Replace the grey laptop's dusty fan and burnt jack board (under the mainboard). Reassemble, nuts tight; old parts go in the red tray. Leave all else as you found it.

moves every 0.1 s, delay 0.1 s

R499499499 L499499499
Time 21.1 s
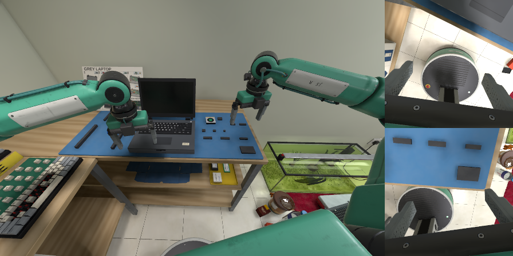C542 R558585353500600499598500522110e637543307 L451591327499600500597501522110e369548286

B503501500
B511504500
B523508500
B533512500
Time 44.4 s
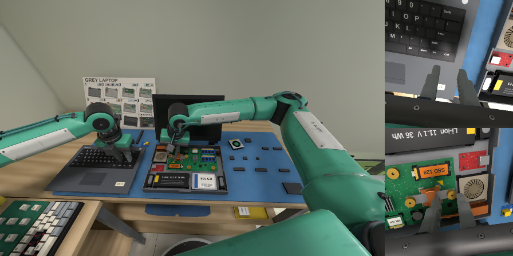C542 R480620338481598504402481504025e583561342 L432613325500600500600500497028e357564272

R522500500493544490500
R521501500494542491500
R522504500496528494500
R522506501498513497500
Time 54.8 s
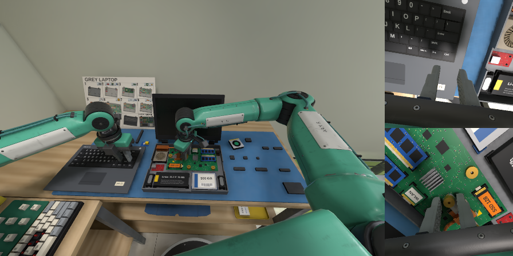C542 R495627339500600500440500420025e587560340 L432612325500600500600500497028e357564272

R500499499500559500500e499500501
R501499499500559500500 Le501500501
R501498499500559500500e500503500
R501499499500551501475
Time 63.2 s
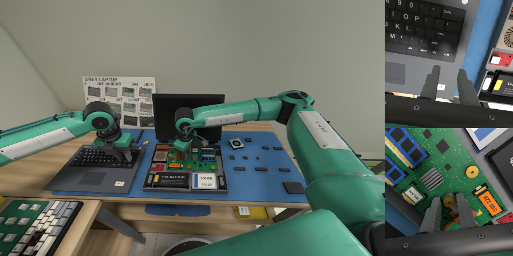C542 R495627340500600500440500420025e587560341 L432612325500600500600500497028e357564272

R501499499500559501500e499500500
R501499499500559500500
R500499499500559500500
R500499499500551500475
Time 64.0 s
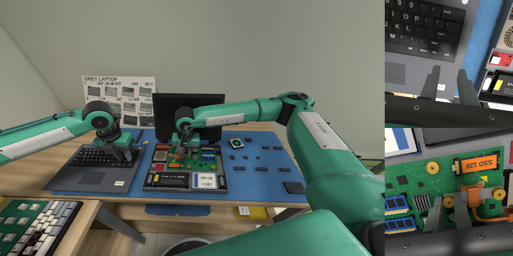C542 R495626339500600500400500491017e588561340 L432611325500600500600500497028e357563272

R501500499501441500500
R501500499501441500500e498495501
R501500499500441499500
R501500499500441499500
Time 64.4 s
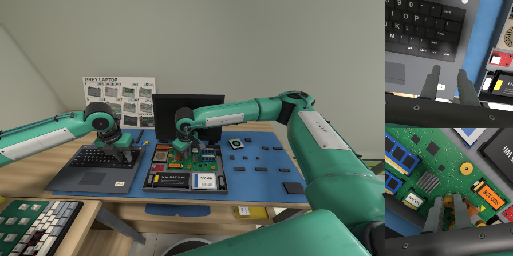C542 R495627339500600500445500417017e587560341 L432612325500600500600500497028e357563272

R501500500500440500500
R501500500501441500500
R501500500501441500500e500498500
R501500500500441500500
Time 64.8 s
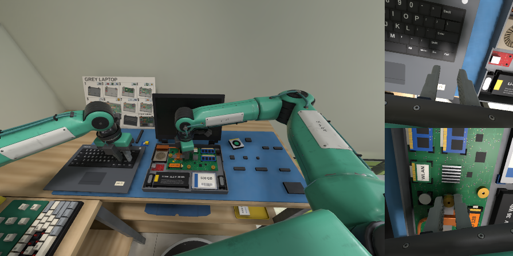C542 R495627339500600500531500405017e587559341 L432612325500600500600500497028e357564272

R501500500500441500500
R501500500501441500500
R501500500501441500500e500497500
R501500500501441500500
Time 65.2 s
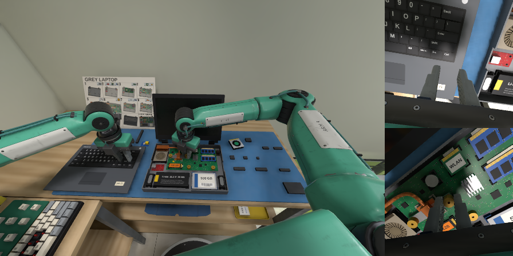C542 R495627339500600500594500465017e587559341 L432612325500600500600500497028e357564272

R501500500501441500500
R501500500501441500500
R501500500501441500500e499496500
R501500500500449499510 Le501498501
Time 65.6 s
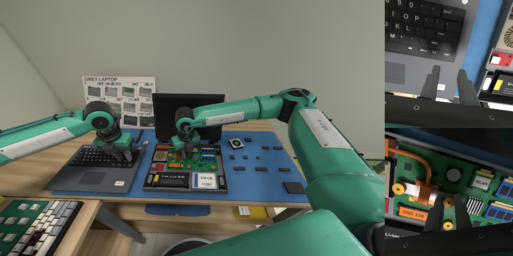C542 R495626339499600500586500551017e587558341 L432611325500600500600500497028e357563272

R501500500500491499508
R500500500501535500500
R501499499500555500500
R501497499500559501500
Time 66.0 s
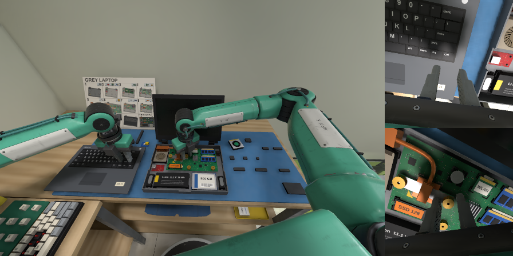C542 R495628340500600500589500546025e587557341 L432613325500600500600500497028e357564272

R500498499500559501500
R500499499500559500500
R500499499500559500500
R500499499500559500500e499500500
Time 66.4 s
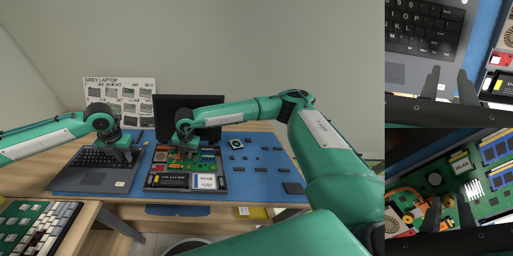C542 R495628340500600500591500459025e587559341 L432613325500600500600500497028e357564272

R501499499500559500500
R501499499500559501500
R501499499500559501500
R501500500500559500500
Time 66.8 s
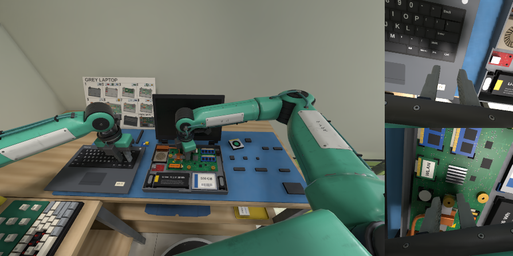C542 R495627339500600500525500403025e587559341 L432612325500600500600500497028e357564272

R500500500500559500500e498501501
R500499499500559500500
R500499499500559500500
R501499499500559500500
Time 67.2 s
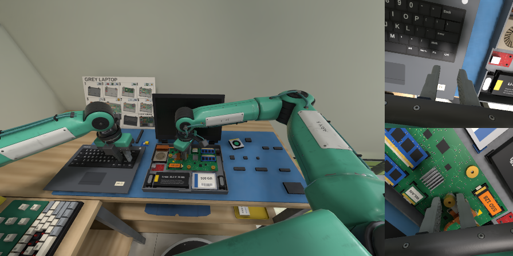C542 R495627340500600500440500420025e587560341 L432612325500600500600500497028e357564272

R501499499500559501500
R500499499500559501500e499501500
R500500499500559500500
R500499499500551500475
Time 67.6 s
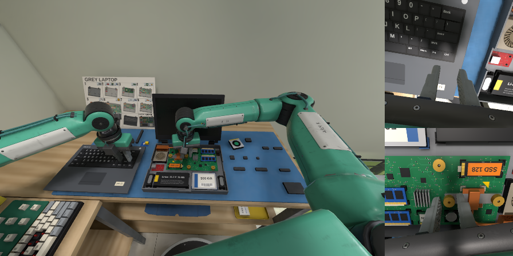C542 R495627340500600500400500497025e588561340 L432612325500600500600500497028e357564272

R501499499500509500500
R501499499500465500500
R501499499500445500500e499495501
R501498499500441500500
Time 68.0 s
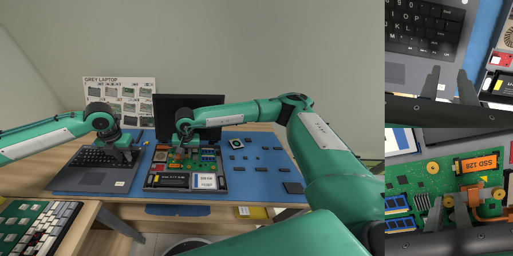C542 R495627339500600500400500491017e588562340 L432612325500600500600500497028e357564272

R501498499501441499500
R501498499501441500500
R501498499500441500500
R501498499500441500500e499497501
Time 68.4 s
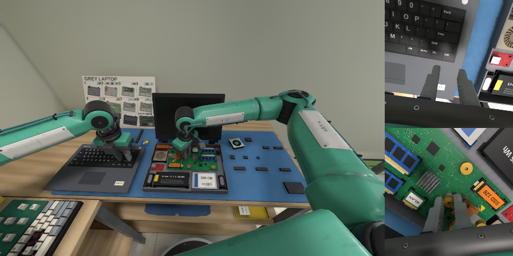C542 R495626339500600500445500417017e588559340 L432611325500600500600500497028e357563272

R501498500501441500500
R501497500501441500500
R501497500501441499500
R501497500501441499500e498496501
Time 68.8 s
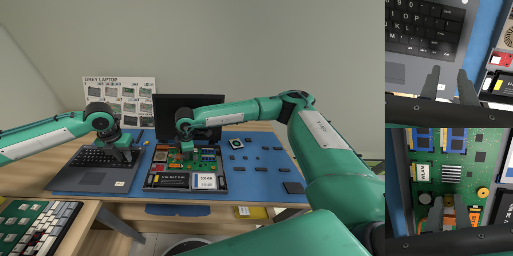C542 R495627339500600500531500405017e587560340 L432612325500600500600500497028e357564272

R501497500500441500500
R501497500500441500500
R501497500501441500500
R501496500501441500500e498494500
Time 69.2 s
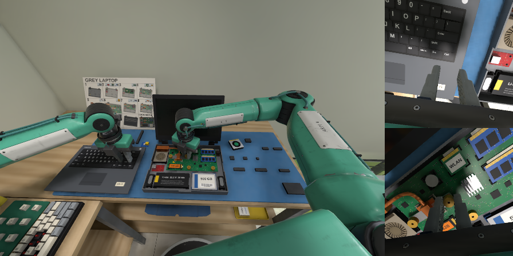C542 R495628339500600500594500465017e587560341 L432613325500600500600500497028e357564272

R501496500501441500500
R501498500501441500500
R501499500500441500500
R501499499500445499500
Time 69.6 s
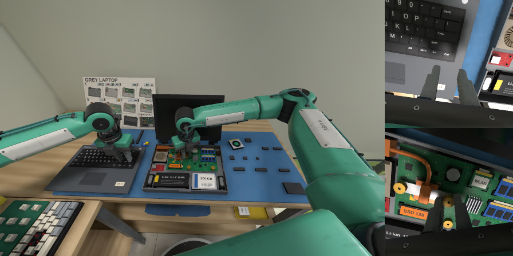C542 R495627340500600500586500551017e587558341 L432613325500600500600500497028e357564272

R501499499501466499500
R500499499501488500500
hold
hold
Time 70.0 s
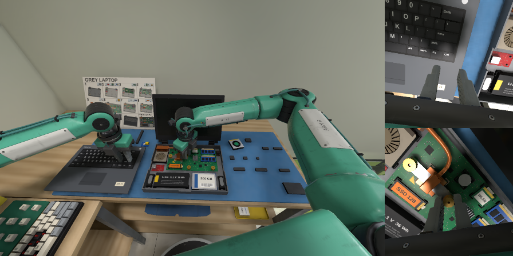C542 R495626339500600500558500582017e587558341 L432613325500600500600500497028e357564272

R501491499 L506500501501515500497
R501484499 L511501503501531500500
R503485499 L514501504500541500500
R507490499500502500500 L515502504500546500500e509500513
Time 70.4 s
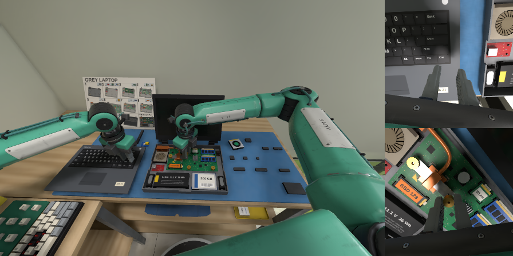C542 R496622339500600501558500581017e587556340 L435613326500600500594500466025e358564274

R516494498500505500500e514495496 L516502504501548500500e511498515
R525497497500508500500e524495492 L517501505501549500500
R537499496499511500500e535499488 L517502505501549500500
R546500495499514500500e545501482 L516502504501549500500
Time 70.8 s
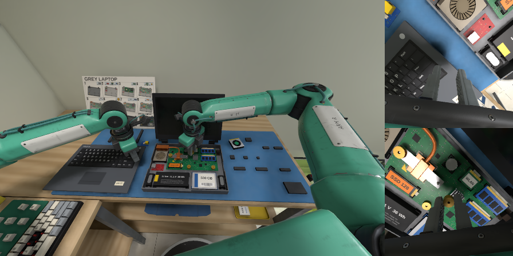C542 R504619339500600501565500576017e594552338 L442613329500600500547500412025e363563280

R551499494500516500500 L517502504501549500500
R552500494500517500500 L516503504500549500500
R551498495500517500500 L516501505501549500500e513499513
R551500495500516499500 L516503504501549500500e512498512
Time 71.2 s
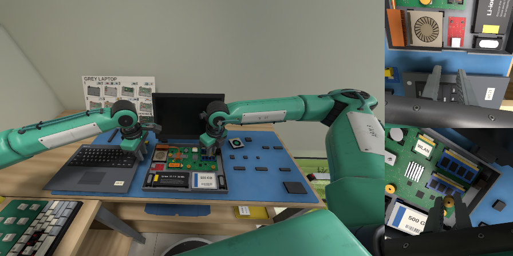C542 R526619337499600500582501558017e615553328 L449614331500600500475500403025e367564285

R551500495500516499500 L516502505501549500500
R551499494499516499500 L516502505500549500500
R551498494499516500500 L515502505500549500500
R551499495500517500500 L515502504501549499500
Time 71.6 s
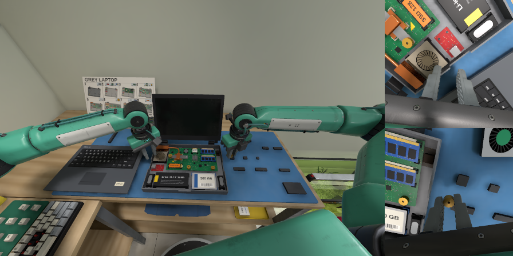C542 R548620334500600500593500536017e635555312 L456616334500600499416499446025e373565291

R550499495500517499500 L515502504501549499500e512499510
R550499494500516499500 L515502505501549500500e513496511
R548499495500515499500 L515502505501549500500
R546501495500515500500 L515502504501549499500
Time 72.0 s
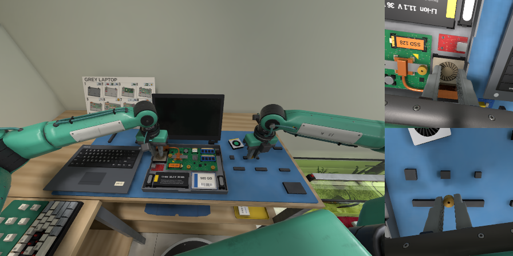C542 R571620332500600500599500512017e650557290 L463617336499600500402499518025e379564296

R539508496500511500500 L515502504501549499500
R530516496500507499500 L515503504501546500500
R519520498 L517505506500530500500
R510520498 L518506506500514500500e518500511
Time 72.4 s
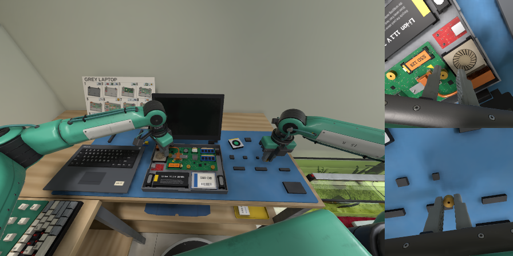C542 R586625331500600499600500497017e657560273 L470618339500600500436500576025e384565300

R505516499 L512504503
R501512499
R499505499 L499499498500500499500
R499500499
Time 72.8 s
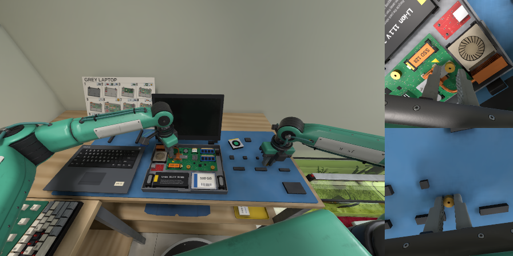C542 R588632331500600500600500497017e657561271 L474621340499600500441500581025e389565303

hold
hold
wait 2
L498500499
hold
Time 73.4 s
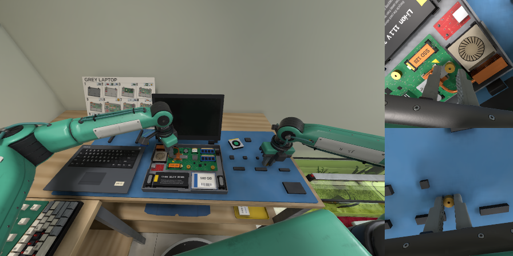C542 R588632331500600500600500497017e657561271 L474621340500600500441500581025e389565303

hold
hold
R499500499500501500510
hold
hold
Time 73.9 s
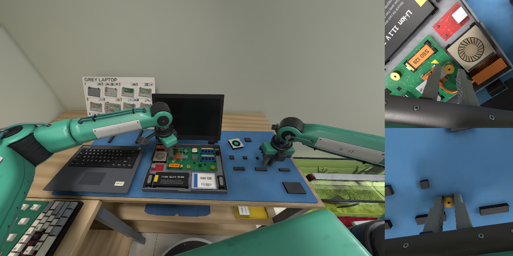C542 R588632331500600500600500496026e657561271 L474621340500600500441500581025e389566302

hold
R500491499
R500477499
R498470498501500500497
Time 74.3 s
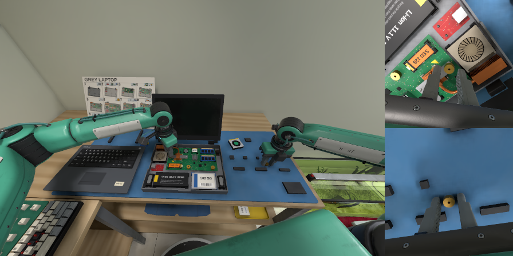C542 R588631331500600499600500496027e657561271 L474621340500600500441500581025e389566302

R496472498
R495480498500505500500
R493489499499514500500
R491495499500521500500
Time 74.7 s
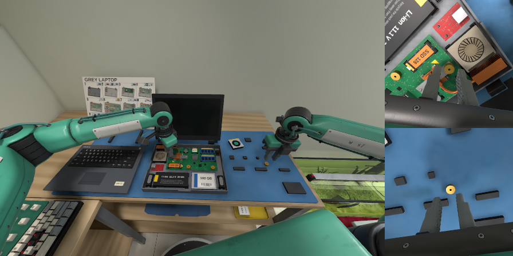C542 R587620330500600500600500493024e657560270 L474621340500600500441500581025e389566302

R488498498500525500500
R483499497500531500500
R478499496500541500500
R474499496500549501500e491495524 Le501501501
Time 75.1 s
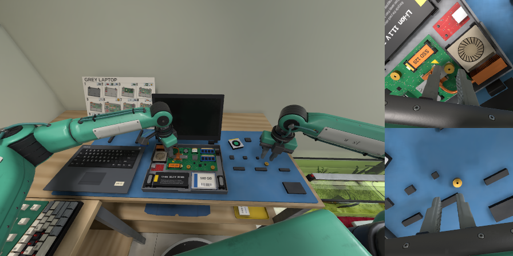C542 R582619330500600500590500456024e656560275 L474621340500600500441500581025e389566302

R473499496500552501500e490495525
R473499497500552500500e487495527
R472499496500552500500
R472498496500552501500
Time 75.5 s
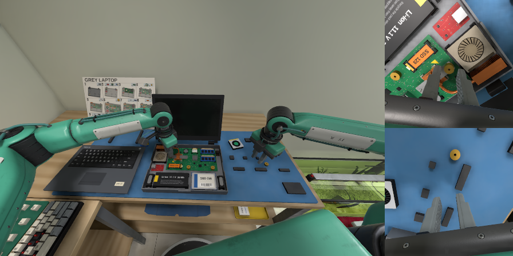C542 R571619329500600500535500406024e652558286 L474621340500600500441500581025e389566302

R473499496500552501500
R473499496500552500500e483496528
R473499496500552500500e481494528
R473499496500552500500
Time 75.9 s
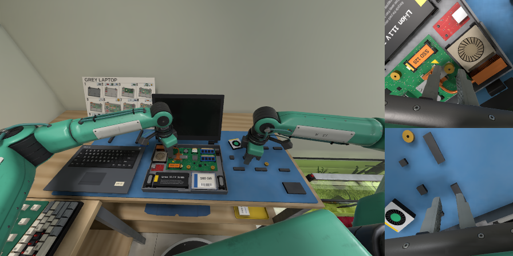C542 R559619328500600500458500409024e645557297 L474621340500600500441500581025e389566302

R473499496500552501500
R472499496500551501500
R472499496500551500500
R473499496500552500500e477497525
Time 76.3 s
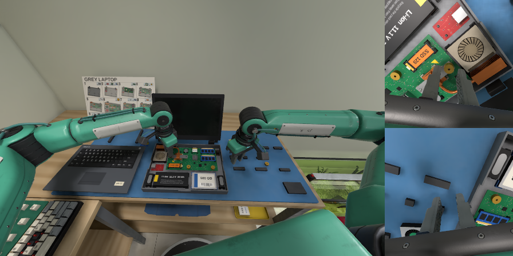C542 R547619327500600500406500465024e637556308 L474620340500600500441500581025e389566302

R473499496500552500500e476496524
R473500497500552500500e476498523
R474501497500551500500e474500522
R475504497500540500500
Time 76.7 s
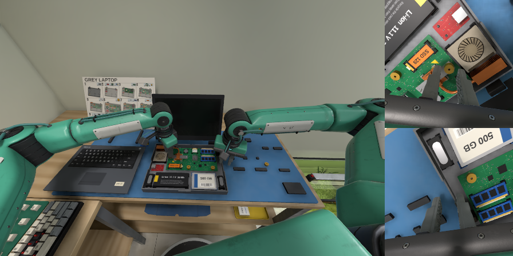C542 R535619326500600500409500542024e627555319 L474621340500600500441500581025e389566302

R476510496500521500500
R482511496500507500500
R491505498
hold
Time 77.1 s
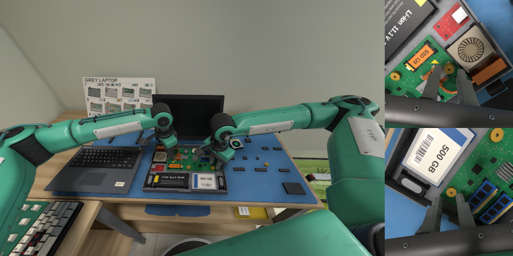C542 R526624325500600500431501573024e617557327 L474622340500600500441500581025e389566302

hold
hold
hold
hold
R498499499
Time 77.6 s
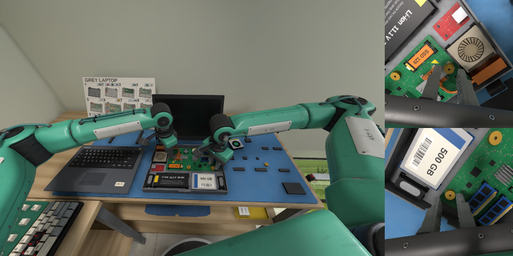C542 R525624324500600500431500573024e617558327 L474622340500600500441500581025e389566302

hold
hold
hold
R500506500 L500505500
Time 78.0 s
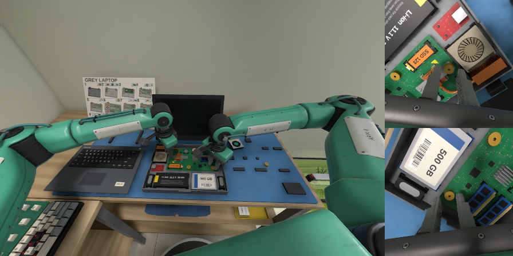C542 R525624324500600500431500573024e616558327 L474622340500600500441500581025e389566302

R499513500 L501511501501500501500
R499514500 L501513501
R500510500501500500476 L500510500501500500475
R500505499 L499505499
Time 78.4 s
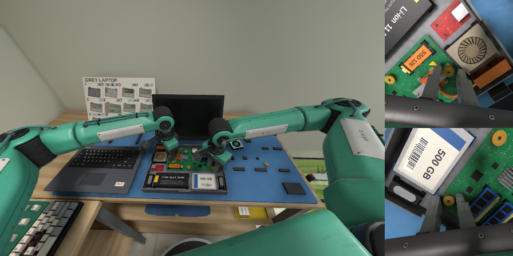C542 R525629325500600500431500573024e616560327 L474626341499600501441499581023e390568302

L499502499500500500500
hold
R499501499500496500500 L499502499500496500500
R499501499500476500500e500497501 L499502499500475500500
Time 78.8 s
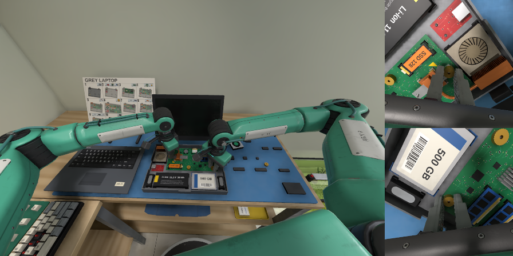C542 R525630325500600501431500572017e616561328 L474626341499600501441499581017e390569303

R499501499500453500500 L499502499500453500500
R499501499500442500500 L499502499499443500500
R499501499500440500500e499496501 L499502499499440500500e500504500
R499501499500441500500 L499502499500440500500
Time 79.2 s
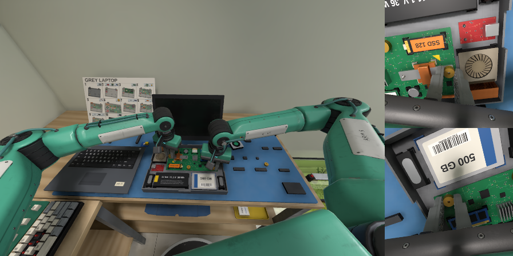C542 R525629325500600500401500512017e616559328 L474626341499600501403499525017e390571303

R499501499500441500500 L499502499500440500500
R499501499501440500500e497495501 L499502499500440499500
R499501499501440500500 L499502499500441499500
R499501499500440499500 L499502499500441500500
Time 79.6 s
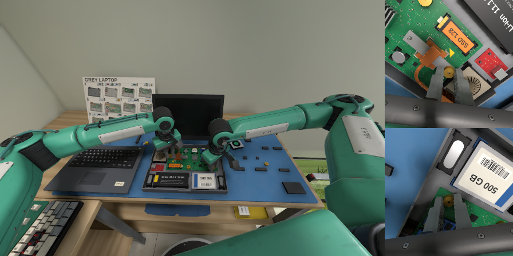C542 R525629325499600500429500430017e616557328 L474626341499600501421500439017e390572302

R499501499500440499500 L500502499499440500500
R499501499500440500500e498496501 L500502499499440499500e500508499
R499501499500440500500 L500502499500440499500
R499501499501440500500 L500502499500440500500
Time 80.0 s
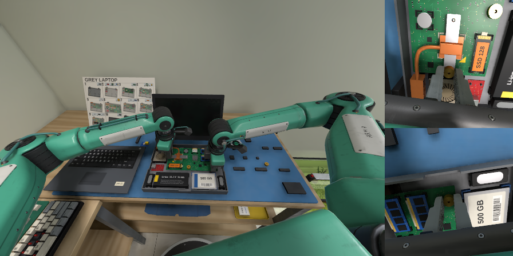C542 R525629325500600500510500401017e615555328 L474626341499600501498501400017e390575302

R499501499501441500500e498496501 L500502500500440500500
R499501499500441500500 L500502500500441499500
R499501499500440500500 L499502500500441499500
R499501499500440499500e498498501 L499502500500440499500e501508499
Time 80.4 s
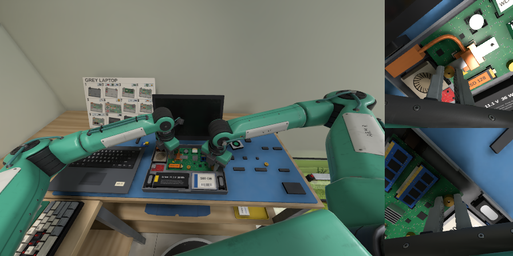C542 R525629325500600501584501446017e615554328 L474626341499600501576501435017e391579302

R499501499500440499500 L499502500500440500500
R499501499500441499500e499498501 L499502500500440500500
R499501499500441500500 L499502500500440499500
R499501499500440500500e498496501 L499502500500440499500
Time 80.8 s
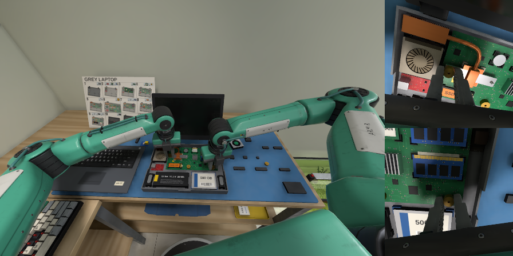C542 R525628325500600500595500531017e615551328 L474625341499600501598501520017e391581301

R499501499500448499510 L499502500500448500510
R499501499500490500508 L499502500500490500508
R499501499500535500500 L499501500500535500500
R500499499500555500500e501503500 L499498499501555500500
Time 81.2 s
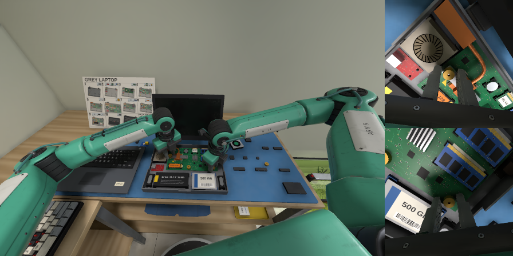C542 R525629325500600500576500565025e614552328 L474627341499600500584501555025e392586300

R500499498500559500500 L500498498501558500500
R500499498500559500500e500502500 L500499499500559500500e498488502
R500499499500559500500 L499499499500559500500
R500499500500559501500 L499499499500559500500
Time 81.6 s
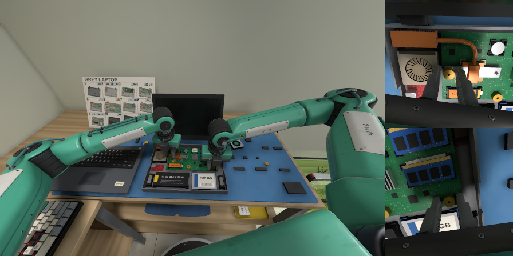C542 R525629325500600500598500482025e615553328 L474626341499600501595501470025e391581301

R499499499500559501500e500502500 L500499499500559500500
R499499499500559500500 L500499499500559500500
R499500499500559500500 L499500499501559500500
R500500499500559500500e500504500 L499500499501559500500
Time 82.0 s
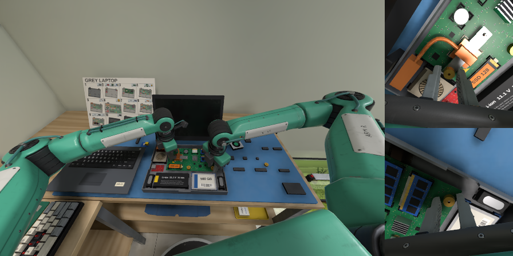C542 R525630325500600500548500412025e615555328 L474627341499600500536501407025e391578301

R500499499500559500500 L500499499500559500500
R499499499500559501500 L500499499500559500500e500491502
R499499499500559501500 L500499499501559500500
R500499499500559500500e500504500 L500499499501559500500
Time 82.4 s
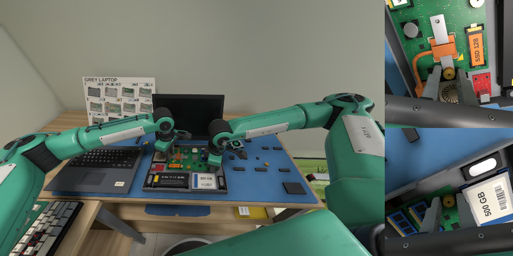C542 R525629325499600500461500408025e616556328 L474626341499600500450500414025e390574302

R500499499500559500500 L499499499500559500500
R499499499500559500500e499502501 L499499499500559500500e500492501
R499499499500559500500 L500499499501559500500
R500500499500559500500 L500499499501559500500
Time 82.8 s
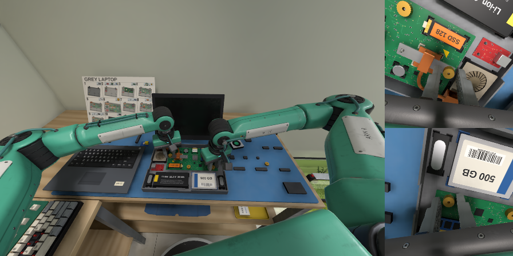C542 R525629325500600500404500473025e616557327 L474626341499600500401499485025e390571302

R500500499500559500500e500505501 L500500499500559500500
R499499499500559500500 L500499499500559500500
R499499499500551500475e499503501 L499499499501551500476
R500500498500509500500 L499500499500509500500
